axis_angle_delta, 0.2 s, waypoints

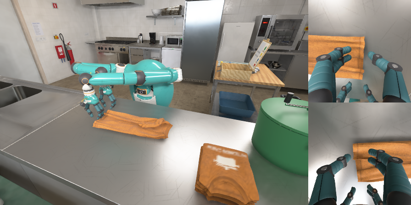R 411 -152 67, 0 3 -100, 0 100 3, 41, tips 0 -30 146, 12 29 147, -12 28 147. L 547 -152 67, 1 4 -100, 1 -100 -4, 40, tips 0 29 146, 12 -28 146, -12 -28 147. Base. Camera 1146 450 576, -83 -30 -48, -34 94 -1

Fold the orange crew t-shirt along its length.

right position: 0.1 0.0 -1.3; rotation: 0.23 0.63 -0.74 0.7; gripper: 4.2; thumb: 0.0 -0.1 0.0; index: 0.0 0.1 0.0; middle: 0.0 0.1 0.0
left position: 0.2 0.1 -1.2; rotation: -0.03 -0.02 1.00 0.9; gripper: 4.0; thumb: 0.0 0.0 0.0; index: 0.0 0.1 0.0; middle: 0.0 -0.1 0.0
base: 0.0 0.0 0.0
